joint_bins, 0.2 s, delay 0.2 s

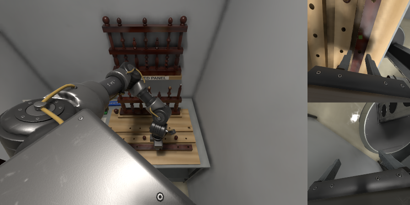R joints -33 28 -38 77 2 -35 46, 10 -299 622, 1 2 -100, 1 100 2, 110. L joints 67 29 -120 108 -55 -30 113, 356 217 852, 0 0 -100, -78 -63 0, 40. Torso joints 918. Base. Head 39 50. Camera 110 47 1609, 50 41 -77, 63 -78 0

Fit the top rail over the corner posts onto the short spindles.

128 128 128 128 128 128 128 255 128 127 128 128 128 128 128 92 128 128 128 128 128 128
